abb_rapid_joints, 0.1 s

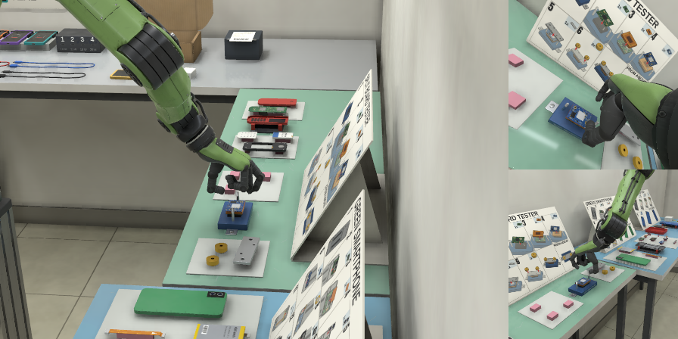R joints -45 52 103 -67 119, 179 -520 63, 0 -5 -100, 9 -99 4, 29, tips 16 16 107, 16 77 107, 6 43 74, -10 40 66. Torso joints 886. Base. Camera -1395 -900 869, 89 19 -42, 20 -98 -2
MoveAbsJ [-45.3,51.5,103.0,-67.2,119.4], vmax, fine, tool0;
g_MoveTo 29.0;
Set_thumb [16.4,16.4,106.7];
Set_index [16.4,77.5,107.4];
Set_middle [6.3,43.5,73.8];
Set_ring [-9.7,40.3,65.6];
Set_torso [886.0];
Set_base [0.0,0.0,0.0];

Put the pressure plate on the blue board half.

MoveAbsJ [-46.7,52.5,103.5,-66.5,121.0], vmax, fine, tool0;
g_MoveTo 28.8;
Set_thumb [16.5,15.9,106.7];
Set_index [16.5,76.9,107.5];
Set_middle [6.3,43.5,73.9];
Set_ring [-9.7,40.3,65.7];
Set_base [-0.1,0.0,0.0];
